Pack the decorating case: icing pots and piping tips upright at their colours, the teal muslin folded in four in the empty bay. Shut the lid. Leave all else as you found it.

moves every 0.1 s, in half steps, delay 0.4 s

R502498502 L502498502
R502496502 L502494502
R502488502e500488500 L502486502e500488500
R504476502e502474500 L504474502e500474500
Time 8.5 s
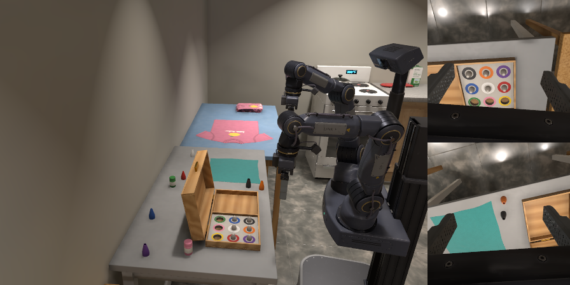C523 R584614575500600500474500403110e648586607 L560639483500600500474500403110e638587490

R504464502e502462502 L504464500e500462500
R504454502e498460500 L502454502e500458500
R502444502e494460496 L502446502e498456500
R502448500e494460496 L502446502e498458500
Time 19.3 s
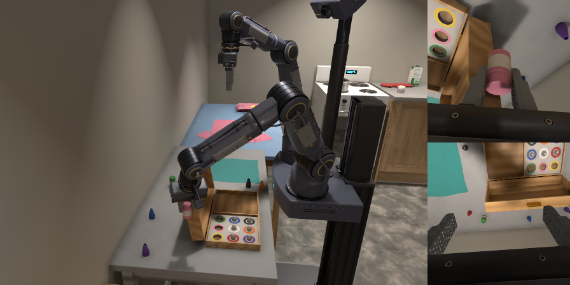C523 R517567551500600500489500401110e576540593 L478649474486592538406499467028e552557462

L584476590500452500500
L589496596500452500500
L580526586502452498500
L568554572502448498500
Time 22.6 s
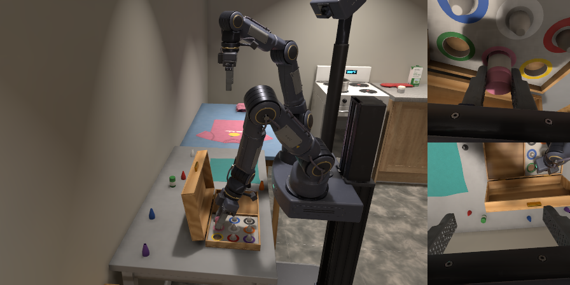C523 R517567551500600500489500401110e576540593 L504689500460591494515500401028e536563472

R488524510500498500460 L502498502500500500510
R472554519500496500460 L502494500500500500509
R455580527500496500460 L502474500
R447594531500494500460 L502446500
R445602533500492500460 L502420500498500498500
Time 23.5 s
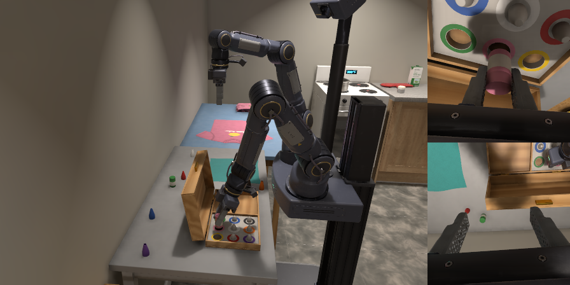C523 R506586557501600501493501400070e573540596 L504682500460591494515500401028e540559474

R474544515 L517456470502500486500e563488470
R472548517500498502500 L525456465502500482500e565492466
R467564521500496502500 L535448445503500480500
R457580527500494500500 L542444429503502476500
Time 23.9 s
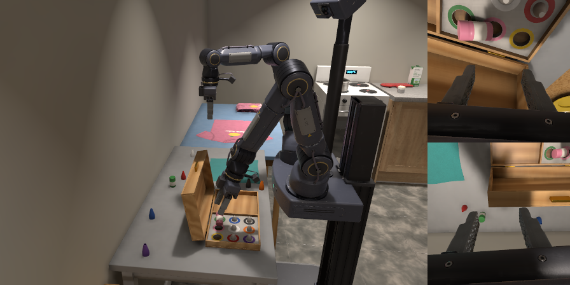C523 R497602562500600500497500400050e568542597 L506667496465593495515500401065e559545478

R449594531500494500500 L550446415505502470500
R445600531500494502500 L554456411507500464500
R441606534500492502500 L546484425505500468500
R441604534500492502500 L529520457504502482500
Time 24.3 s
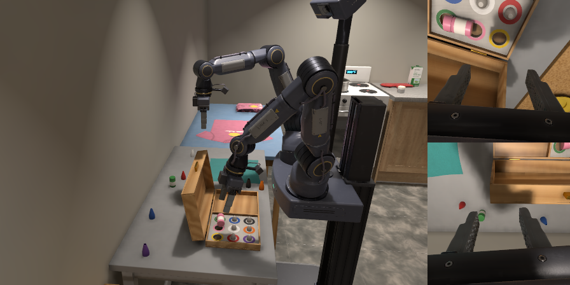C523 R490614566500600500500500400050e563545597 L511657486477597496515500401069e573543473

R441606534500494502500 L514528482500500492500
R443606534500494500500
R443604536500492500500 L504500500
R441606536498492502500
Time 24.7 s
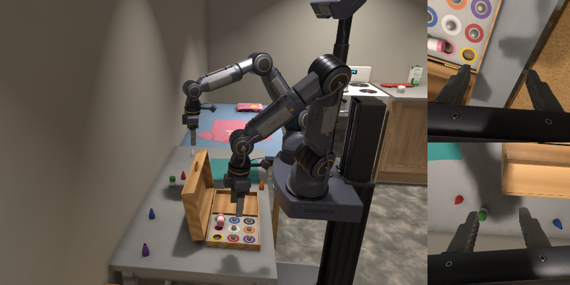C523 R478636573500600500505500400050e551552596 L520651469498600500515500401069e582541474

R441604534498494502500
R445600531500494502500 L502500502
R455582527500494502500
R468558519500496502500
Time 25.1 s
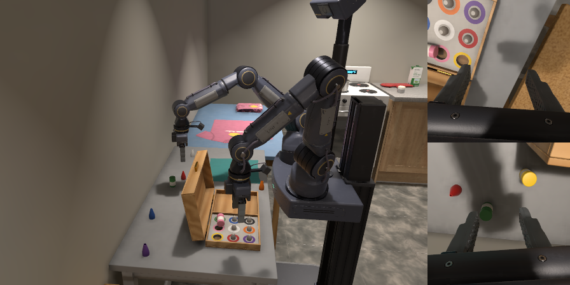C523 R465659580501600500510500401050e536566596 L521654468500600500515500401069e579542472

R484530510
R494510504
R500498502
hold
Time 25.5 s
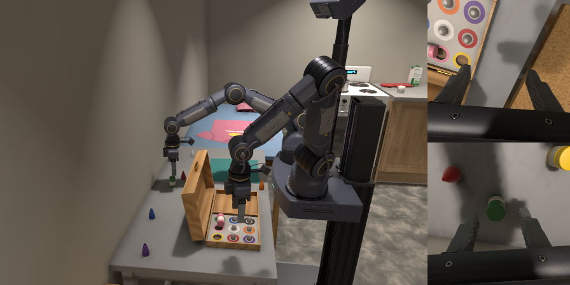C523 R454679586500600500514500401050e525585598 L521654468500600500515500401069e579542472

hold
hold
R502496500
R504494502
hold
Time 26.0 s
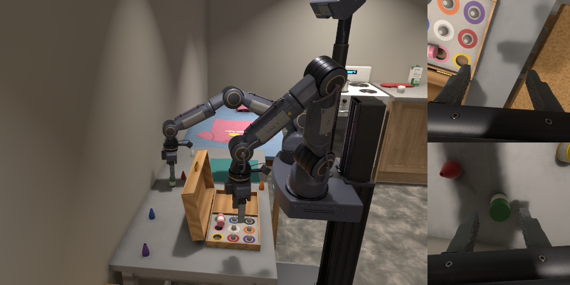C523 R453681587500600500515500401050e523589598 L521654468500600500515500401069e579542472

hold
hold
R500516498
R500534498500498500500
R500542498
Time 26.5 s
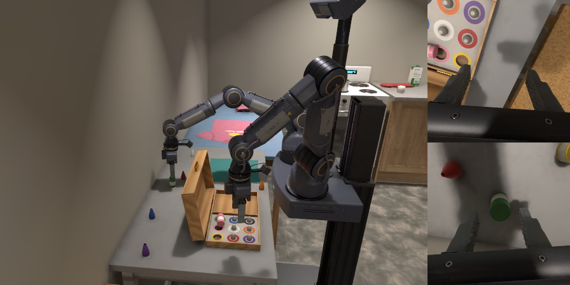C523 R453681587500600500515500401050e523588599 L521654468500600500515500401069e579542472

R500536500
R502530502
R502522502
R502512502
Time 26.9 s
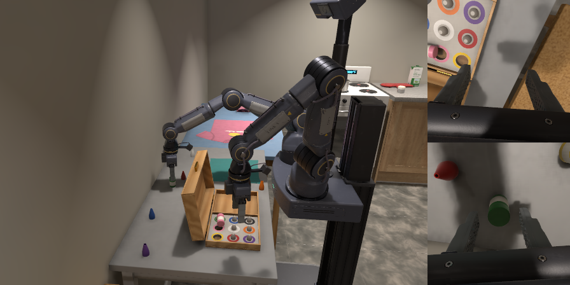C523 R453686586500600500515500401050e522591598 L521654468500600500515500401069e579542472

hold
hold
R502498500498500500473
hold
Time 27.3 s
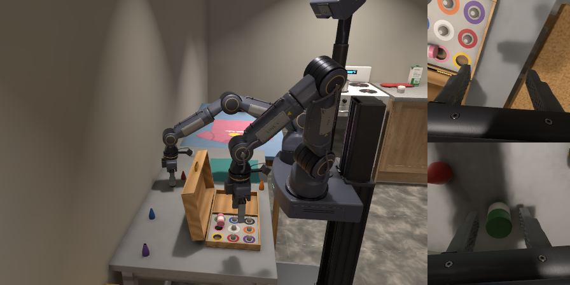C523 R453692586500600500515500401050e521595598 L521654468500600500515500401069e579542472

R502498502500500500500
hold
hold
hold
hold
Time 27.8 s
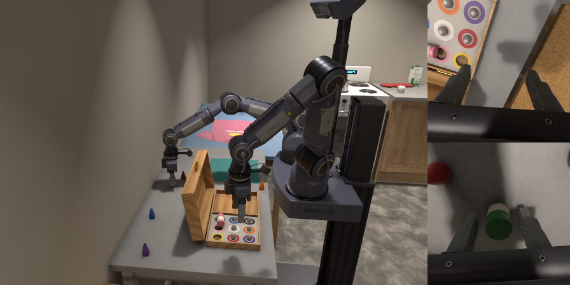C523 R453692586500600499515499401045e521596598 L521654468500600500515500401069e579542472

R502498500500500500494
hold
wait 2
R502474502
R502446502
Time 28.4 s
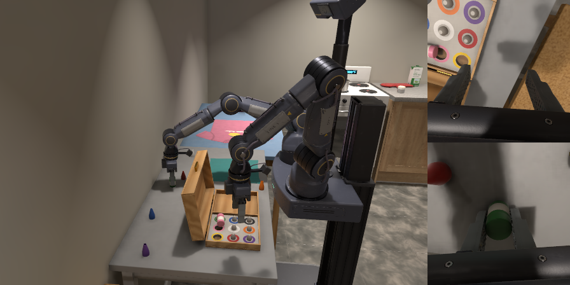C523 R453692586500600500515500401028e521596598 L521654468500600500515500401069e579542472

R502412502
R504394502
R504380500
R508374494
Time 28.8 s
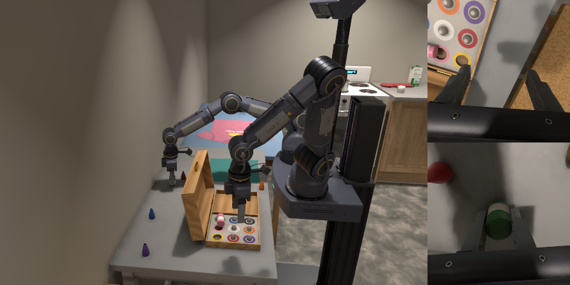C523 R452689586500600500515500401028e521595598 L521654468500600500515500401069e579542472

R520378481
R533386463
R548400443
R560418428e547442465
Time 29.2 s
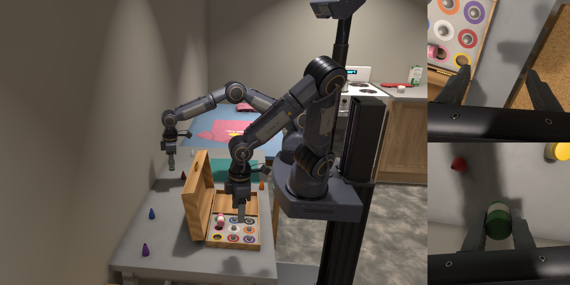C523 R453666586500600500515500401028e525583599 L521654468500600500515500401069e579542472

R568438416
R572450410
R577458404
R578464408
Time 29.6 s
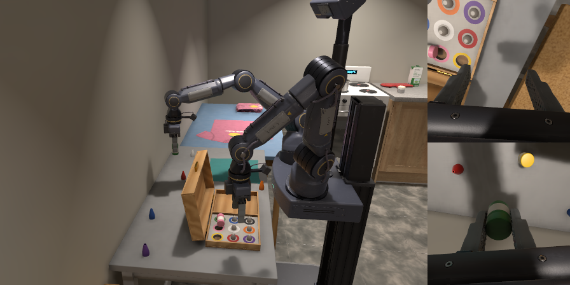C523 R460643576500600500515500401028e533570596 L521654468500600500515500401069e579542472

R580464406
R579462404
R576464406
R578468406
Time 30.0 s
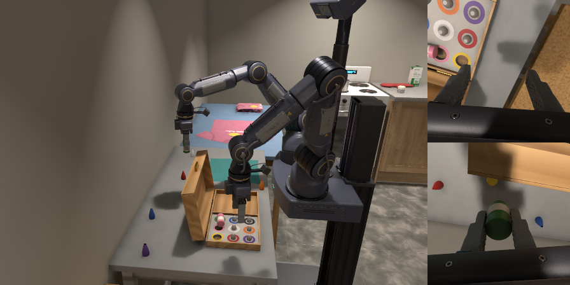C523 R475634557500600500515500401028e544560588 L521654468500600500515500401069e579542472

R579482404
R578504406
R564544420
R550580439
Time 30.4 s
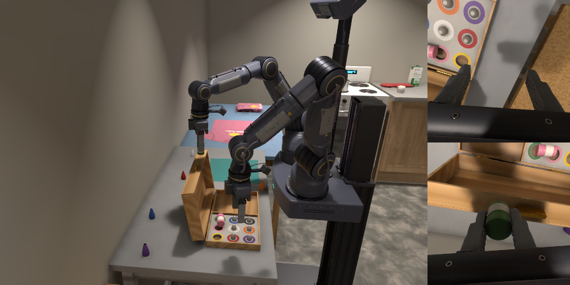C523 R491626536500600500515500401028e554554581 L521654468500600500515500401069e579542472

R531608465
R516620484
R506626498
R502626502
